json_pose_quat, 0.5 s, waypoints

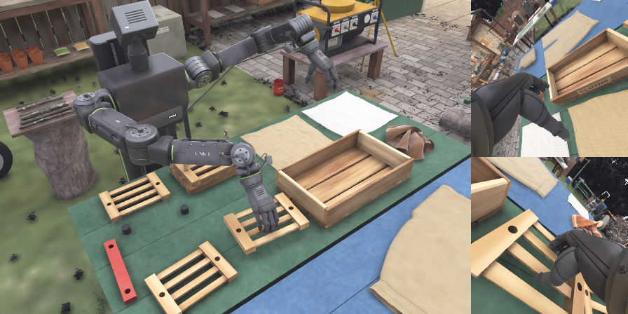R 695 31 56, 0 0 -100, 99 -16 0, 50, tips 14 9 105, 18 71 105, 4 71 105, -10 71 102, -23 66 92. L 478 455 251, 0 -1 -100, -98 -21 0, 81, tips 13 10 103, 18 -89 104, 3 -90 105, -11 -90 102, -24 -88 86. Base. Camera 1284 -450 858, -66 44 -60, 59 80 -6
{"right": {"position": [0.695, 0.031, 0.056], "rotation": [0.001, 0.760, 0.650, 0.001], "gripper": 0.050, "thumb": [0.014, 0.009, 0.105], "index": [0.018, 0.071, 0.105], "middle": [0.004, 0.071, 0.105], "ring": [-0.010, 0.071, 0.102], "little": [-0.023, 0.066, 0.092]}, "left": {"position": [0.478, 0.455, 0.251], "rotation": [0.003, 0.777, -0.629, 0.002], "gripper": 0.081, "thumb": [0.013, 0.010, 0.103], "index": [0.018, -0.089, 0.104], "middle": [0.003, -0.090, 0.105], "ring": [-0.011, -0.090, 0.102], "little": [-0.024, -0.088, 0.086]}, "base": [0.000, 0.000, 0.000]}

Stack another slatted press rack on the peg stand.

{"right": {"position": [0.585, 0.041, 0.153], "rotation": [-0.001, 0.750, 0.661, 0.001], "gripper": 0.035, "thumb": [0.015, 0.046, 0.094], "index": [0.017, 0.048, 0.101], "middle": [0.004, 0.059, 0.103], "ring": [-0.010, 0.066, 0.102]}, "left": {"position": [0.477, 0.455, 0.251]}}
